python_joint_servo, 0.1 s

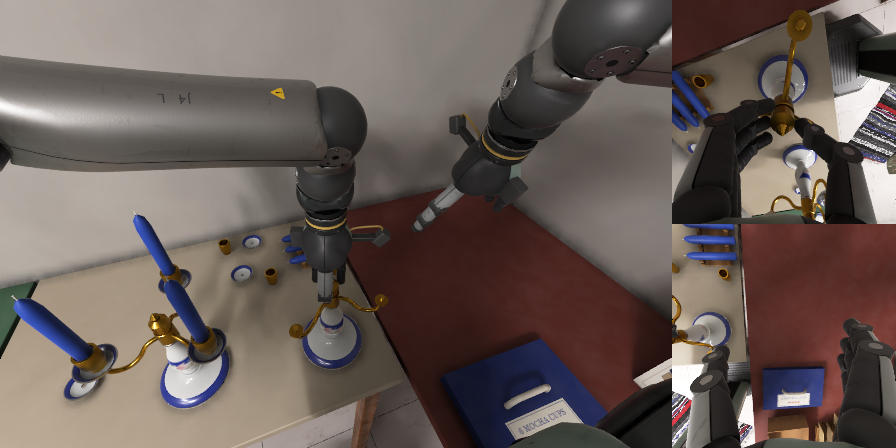R joints 168 62 -139 133 -83 19 -125, 433 -359 310, 33 -10 -94, 6 -99 13, 126, tips 0 -75 145, 23 74 147, 0 74 147, -23 74 147. L joints 119 -8 -102 90 -74 28 166, 436 -124 199, 0 1 -100, -93 38 0, 26, tips 0 21 145, 23 -19 147, 0 -22 147, -23 -20 146. Torso joints 685. Base. Camera 134 -31 620, 71 -25 -66, -34 -94 0
right.servo_j([2.939, 1.077, -2.420, 2.320, -1.456, 0.332, -2.185])
right.gripper.move(0.126)
right.move_thumb(0.000, -0.075, 0.145)
right.move_index(0.023, 0.074, 0.147)
right.move_middle(0.000, 0.074, 0.147)
right.move_ring(-0.023, 0.074, 0.147)
left.servo_j([2.071, -0.136, -1.785, 1.567, -1.289, 0.496, 2.901])
left.gripper.move(0.026)
left.move_thumb(0.000, 0.021, 0.145)
left.move_index(0.023, -0.019, 0.147)
left.move_middle(0.000, -0.022, 0.147)
left.move_ring(-0.023, -0.020, 0.146)
torso.move(0.685)
base.move(0.000, 0.000, 0.000)

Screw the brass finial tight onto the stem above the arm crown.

left.servo_j([2.071, -0.135, -1.785, 1.569, -1.288, 0.496, 2.898])
left.gripper.move(0.021)
left.move_thumb(0.000, 0.016, 0.145)
left.move_index(0.023, -0.014, 0.147)
left.move_ring(-0.023, -0.016, 0.146)
